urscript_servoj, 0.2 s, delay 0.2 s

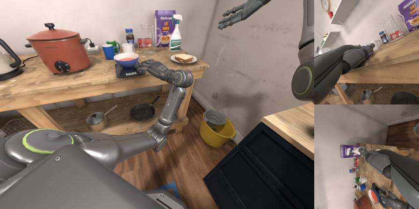R joints 97 15 42 65 -76 101, 854 76 336, 0 100 7, 71 5 -70, 41, tips 81 105 103, 39 158 129, 7 170 134, -26 160 129, -54 130 116. L joints 45 -5 112 -80 -98 33, 657 344 -8, 31 60 -74, -17 -73 -66, 27, tips 82 -105 103, 37 -145 136, 7 -155 144, -24 -146 138, -52 -123 119. Torso joints 447. Camera 130 39 303, 66 35 -67, 47 -89 0
servoj([1.6861, 0.2622, 0.7285, 1.1290, -1.3312, 1.7585]) # right
rq_move(162) # right
set_thumb([0.081, 0.105, 0.103]) # right
set_index([0.039, 0.158, 0.129]) # right
set_middle([0.007, 0.170, 0.134]) # right
set_ring([-0.026, 0.160, 0.129]) # right
set_little([-0.054, 0.130, 0.116]) # right
servoj([0.7776, -0.0901, 1.9633, -1.3953, -1.7107, 0.5803]) # left
rq_move(194) # left
set_thumb([0.082, -0.105, 0.103]) # left
set_index([0.037, -0.145, 0.136]) # left
set_middle([0.007, -0.155, 0.144]) # left
set_ring([-0.024, -0.146, 0.138]) # left
set_little([-0.052, -0.123, 0.119]) # left
set_torso([0.447])

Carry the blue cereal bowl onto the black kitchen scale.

set_thumb([0.081, 0.104, 0.103]) # right
set_index([0.039, 0.161, 0.124]) # right
set_middle([0.006, 0.170, 0.134]) # right
set_little([-0.055, 0.134, 0.112]) # right
servoj([0.7224, -0.1953, 1.7896, -1.6597, -1.5087, 1.0633]) # left
rq_move(193) # left
set_thumb([0.082, -0.104, 0.103]) # left
set_middle([0.006, -0.155, 0.144]) # left
set_ring([-0.024, -0.147, 0.137]) # left
